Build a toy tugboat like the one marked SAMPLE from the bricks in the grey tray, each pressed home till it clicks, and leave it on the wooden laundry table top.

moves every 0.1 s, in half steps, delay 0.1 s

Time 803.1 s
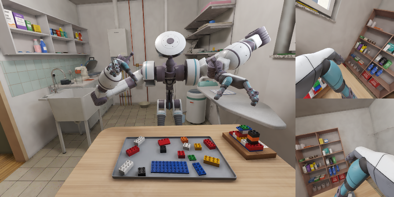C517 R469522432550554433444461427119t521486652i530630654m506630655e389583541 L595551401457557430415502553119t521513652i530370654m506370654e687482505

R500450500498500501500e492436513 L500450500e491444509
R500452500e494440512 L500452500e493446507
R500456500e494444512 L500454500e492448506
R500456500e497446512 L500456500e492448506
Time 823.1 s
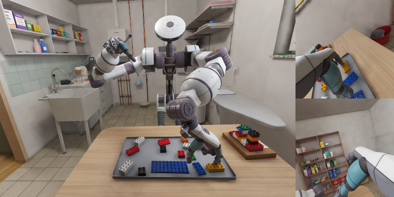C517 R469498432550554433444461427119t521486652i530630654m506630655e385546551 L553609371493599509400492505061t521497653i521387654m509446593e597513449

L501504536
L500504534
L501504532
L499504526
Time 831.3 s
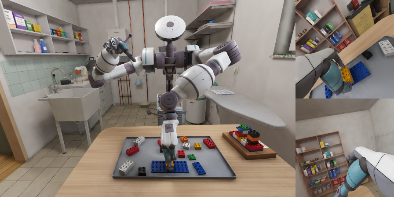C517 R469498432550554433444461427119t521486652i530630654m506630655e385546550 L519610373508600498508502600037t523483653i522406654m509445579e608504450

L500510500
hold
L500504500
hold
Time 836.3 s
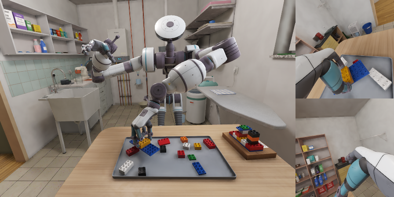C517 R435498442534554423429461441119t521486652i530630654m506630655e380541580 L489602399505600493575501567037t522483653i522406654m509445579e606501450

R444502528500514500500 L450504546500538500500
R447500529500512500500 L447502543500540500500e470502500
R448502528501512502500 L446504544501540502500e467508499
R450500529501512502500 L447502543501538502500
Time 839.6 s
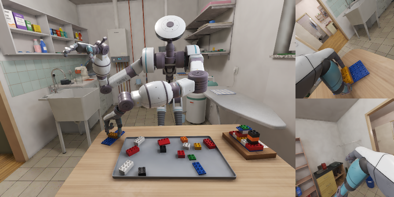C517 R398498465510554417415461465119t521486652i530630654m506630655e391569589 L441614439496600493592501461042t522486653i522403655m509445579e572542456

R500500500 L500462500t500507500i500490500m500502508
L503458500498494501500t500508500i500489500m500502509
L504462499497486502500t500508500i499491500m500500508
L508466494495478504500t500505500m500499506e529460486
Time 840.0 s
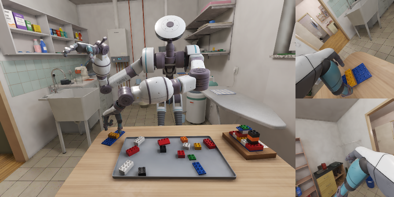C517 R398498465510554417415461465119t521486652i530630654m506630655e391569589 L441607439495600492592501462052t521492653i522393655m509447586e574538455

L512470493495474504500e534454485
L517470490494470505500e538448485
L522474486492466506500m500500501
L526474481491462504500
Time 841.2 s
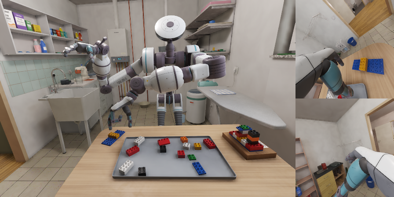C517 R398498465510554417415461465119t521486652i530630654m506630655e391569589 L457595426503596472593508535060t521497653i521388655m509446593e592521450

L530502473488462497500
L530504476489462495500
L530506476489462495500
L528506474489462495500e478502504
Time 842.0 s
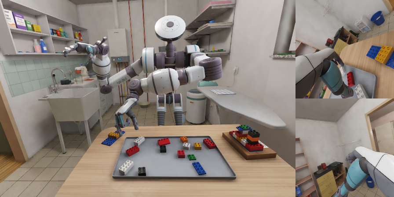C517 R398498465510554417415461465119t521486652i530630654m506630655e391569589 L470596416523591466564512576060t521497653i521388655m509446593e588523450

L523512481496482495500
L518512484498490497500
L511512492499496498500
hold
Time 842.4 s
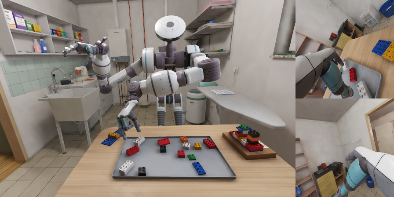C517 R398498465510554417415461465119t521486652i530630654m506630655e391569589 L474598412529590466556513582060t521497653i521388655m509446593e586525451

hold
hold
L499506498
L500516497
L500528497500498500500
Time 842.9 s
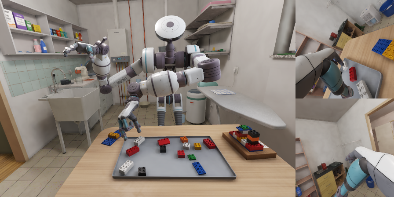C517 R398498465510554417415461465119t521486652i530630654m506630655e391569589 L475599412529590466556513582060t521497653i521388655m509446593e586525451

L499536496e491516504
L499538498
L500532500
L498524501
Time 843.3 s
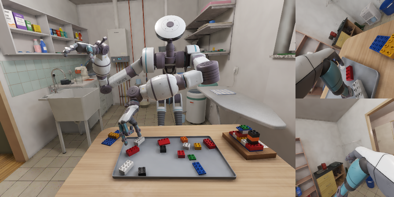C517 R398497465510554417415461465119t521486652i530630654m506630655e391569589 L475606411530589467555513583060t521497653i521388655m509446593e585529451

L499512498500500500500
L498508497t501499500
L495508494
L489508488t502498500
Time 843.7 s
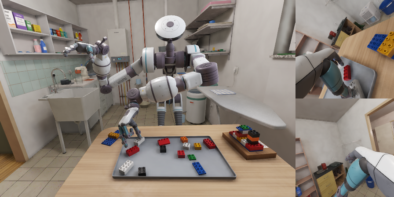C517 R398497466510554417415461465119t521486652i530630654m506630655e391569590 L475609411530590467555512583061t520498653i521388655m509446593e584531452

L484506482t504496501
L483502480t502498501
L483500480
L487500485e487496502
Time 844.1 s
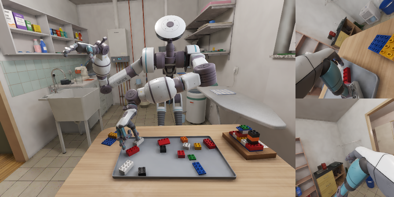C517 R398498465510554417415461465119t521486652i530630654m506630655e391569589 L472609408530590467555512583060t521497653i521388655m509446593e581531452

L490500490t502498500
L495494496
L500488500500500500500
L506482508502500499500
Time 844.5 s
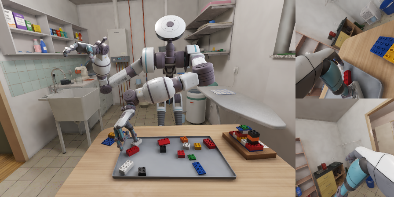C517 R398498465510554417415461465119t521486652i530630654m506630655e391569589 L470609406530590467555512583059t521496653i521388655m509446593e579531453

L513482518503500498500t500501500
L520488530506500495500t499501500
L525492538510500493500e518486494
L524498537510500493500e516488495
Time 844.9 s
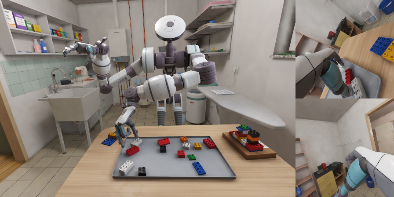C517 R398498465510554417415461465119t521486652i530630654m506630655e391569589 L472606410532590469555509583059t522496653i521388655m509446593e581529452

L521500529508500494500e512492496
L515500521
L509500513
L502500506
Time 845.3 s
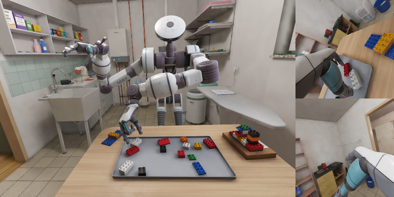C517 R398498465510554417415461465119t521486652i530630654m506630655e391569589 L477605416535590474556503583060t521497653i521388655m509446593e584527451

hold
L500502500
L500500500502500499500
hold
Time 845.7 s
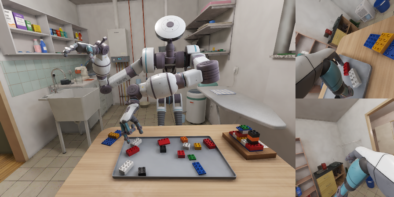C517 R398498465510554417415461465119t521486652i530630654m506630655e391569589 L477605417535590474555503583060t521497653i521388655m509446593e585527451

L500500500
L500502500t500499500i500502500
L500508500t500496500i500505500
L497514500i500505500
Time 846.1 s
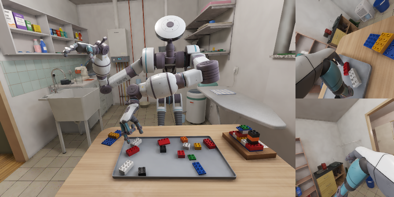C517 R398498465510554417415461465119t521486652i530630654m506630655e391569589 L477605417535590475555502583059t522497653i521388655m509446593e584527451

L497526500t500496500i500505500
L497536500t500496500i500505500
L498536501t500496500i500505500
L498528501t500496500i500505500e497512502
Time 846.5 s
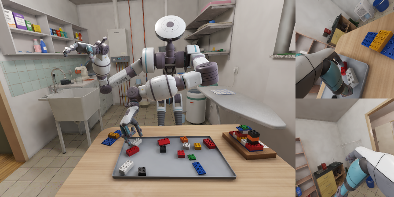C517 R398498465510554417415461465119t521486652i530630654m506630655e391569589 L477611417536590475555501583051t522492653i521395655m509446593e584531452

L500520500t500496500i500505500e498504501
L500512500t500501500i500505500
L500506500i500505500
Li500505500
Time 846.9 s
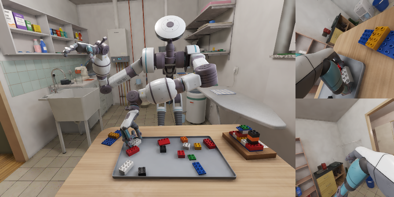C517 R398498465510554417415461465119t521486652i530630654m506630655e391569589 L477615417535590475555502583044t522488653i521401655m509446593e583533452

Li500505500
Li501505500
Li501505500
Li501505500
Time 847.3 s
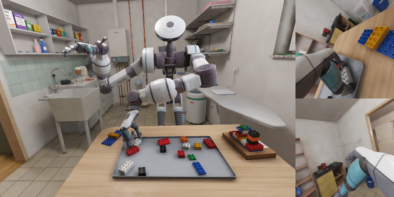C517 R398498465510554417415461465119t521486652i530630654m506630655e391569589 L477615417535590475555502583044t522490653i521406655m509446593e583533452

Lt500492500i500506499
L500494500t501478499i502517497m500500497
L500486500t502466496i504527493m500501496
L500474500500504500500t502465494i505530491m500500496
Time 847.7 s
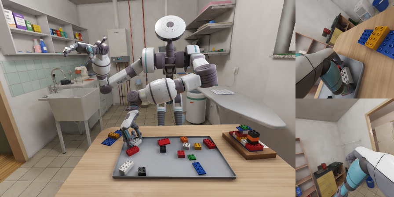C517 R398498465510554417415461465119t521486652i530630654m506630655e391569589 L477615417535590475555502583041t522489653i522410655m509446592e583533452

L498468501500506500500t502464494i505533490m500500496
L495468504501512502500m500500496
L489472505500518500500m500500496
L484474509500526500500m500500496e514472495
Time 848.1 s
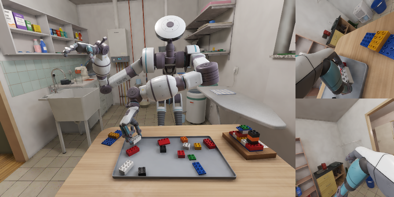C517 R398498465510554417415461465119t521486652i530630654m506630655e391569589 L476609417534590473559502580039t521487653i522410655m509446586e585530451

L480476510500532500500
L475480510500534500500m500500496
L471484514502536499500
L466488515501536502500
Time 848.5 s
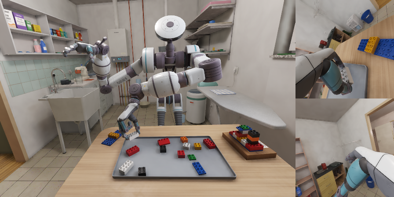C517 R398498465510554417415461465119t521486652i530630654m506630655e391569589 L472604419528590466575502566039t521487653i522410655m509446582e588525451

L466492515501536502500m500498498e506486498
L467496516501538502500e506484498
L468494514500538500500
L468500514500536500500
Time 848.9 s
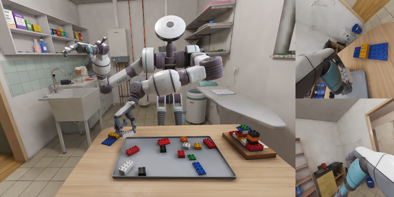C517 R398498465510554417415461465119t521486652i530630654m506630655e391569589 L464602422518590460590502544040t521487653i522410655m509444579e589522450

L468502514501536502500
L466502515503538500500
L467502512501538502500e490482500
L466502515500538500500e486478501
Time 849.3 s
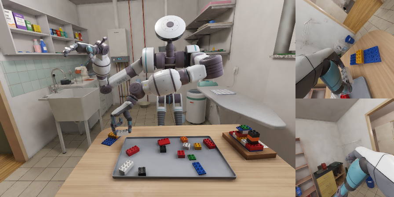C517 R398498465510554417415461465119t521486652i530630654m506630655e391569589 L457602425507590457598501518040t521487653i522410655m509444578e588520450

L466504515500536500500e481478501
L466504515503536500500
L468504511503536500500
L471504511500536500500
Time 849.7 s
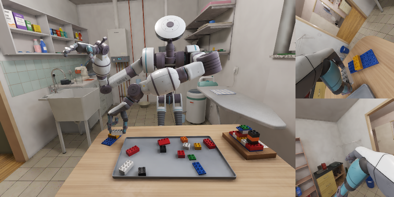C517 R398498465510554417415461465119t521486652i530630654m506630655e391569589 L449603428495590457600501491040t521487653i522410655m509444578e584515450

L471504511500532500500
L473506510501526502500
L473504510501522502500
L476510508500518500500e485534503
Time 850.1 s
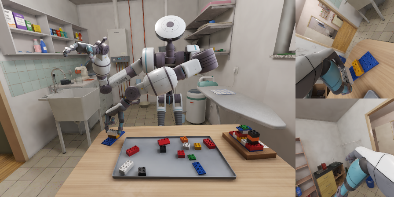C517 R398498465510554417415461465119t521486652i530630654m506630655e391569589 L443603430486590458596501471040t521487653i522410655m509444578e579512451

L478512506500512500500e491550504
L486516505e495542504
L494514502
L498510501
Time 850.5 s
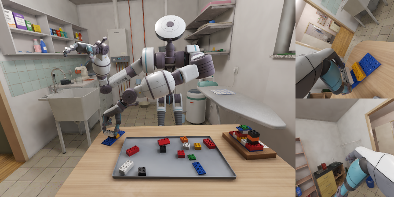C517 R398498465510554417415461465119t521486652i530630654m506630655e391569589 L438606432481590461592502460040t521487653i522410655m509444578e576520452

hold
L500502500
hold
hold
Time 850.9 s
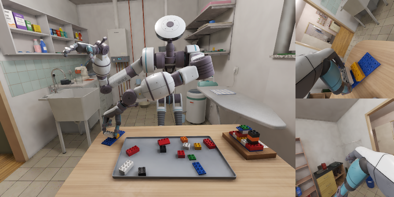C517 R398498465510554417415461465119t521486652i530630654m506630655e391569589 L437607432481590461592502460040t521487653i522410655m509444578e576521452

hold
L498504501501500502500e503514500
L497510502e506528501
L497518502501498502500e504536502
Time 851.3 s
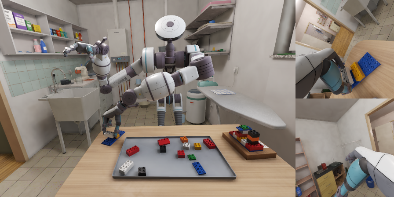C517 R398498465510554417415461465119t521486652i530630654m506630655e391569589 L437608432481590461592502460040t521487653i522410655m509444578e576522452

L498522501e502534503
L500520500t504465494
L501516502
L501512504
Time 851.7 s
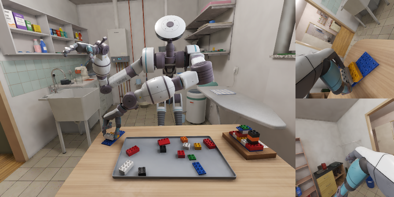C517 R398498465510554417415461465119t521486652i530630654m506630655e391569589 L437612432481590461592503461040t522487653i522410655m509444578e577529453

L501510504
L500508503
L500506500
hold
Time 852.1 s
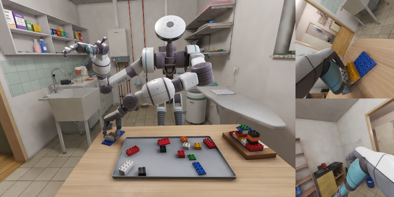C517 R398498465510554417415461465119t521486652i530630654m506630655e391569589 L437614433481590461592503461040t522487653i522410655m509444578e577530453

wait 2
L500508500502502499500
L500512500
L500518500
L500524500
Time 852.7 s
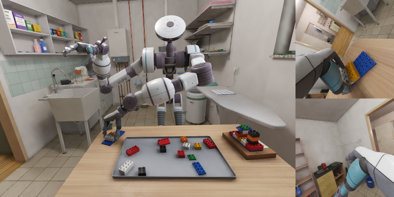C517 R398497466510554417415461465119t521486652i530630654m506630655e391569589 L437614433481590461592503461040t522487653i522410655m509444578e576531453

L500530500
L500532500t502465494e504536505
L500530500e506542505
L502532499e506542505
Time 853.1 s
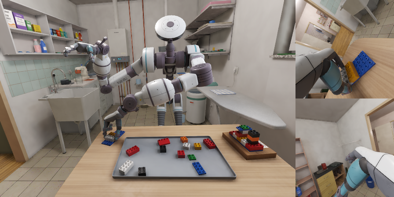C517 R398497466510554417415461465119t521486652i530630654m506630655e391569589 L437615433481590461592503461040t521487653i522410654m509444578e577533454

Le504532505
L500530497
L500524497
L500516497
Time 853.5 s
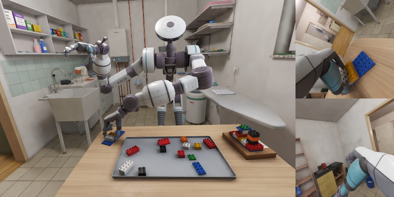C517 R399497466510554416415461465119t521486652i530630654m506630655e391569589 L437615433481590461592503461040t520487653i522410654m509444578e577536454

L500510497
L502506499
L502506499
hold
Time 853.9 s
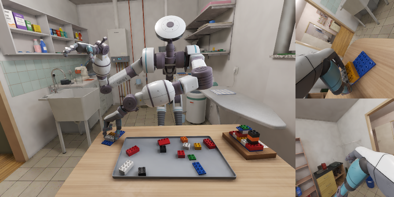C517 R398498466510554417415461465119t521486652i530630654m506630655e391569589 L437615433481590461592503461040t521487653i522410654m509444578e578536454

hold
L500504500t501482499i502517497
L500502500t501500500i500501500
Lt500501500i500499500
L502500499
L502494499t500499500
